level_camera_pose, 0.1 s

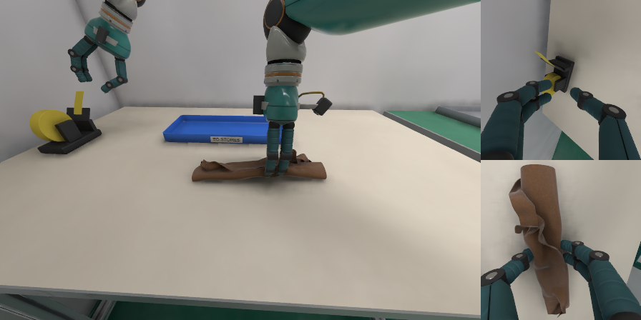R 67 192 257, -1 97 -22, -4 -22 -97, 41, tips 0 -50 145, 12 7 147, -12 9 148. L -383 68 469, -58 80 -17, 80 60 8, 28, tips 0 23 145, 12 -22 146, -12 -22 147. Base. Head 26 34. Camera 224, 0 56 83, 100 0 0
R517548314499597478496478403041t500500500i500500500m500500500 L404517367442580483580560508028t500500500i500500500m500500500 B500500500 E500500

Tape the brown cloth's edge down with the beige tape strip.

R517548315498596474493474404026t500528497i500481490m500480490 L398517372436574481574566509028
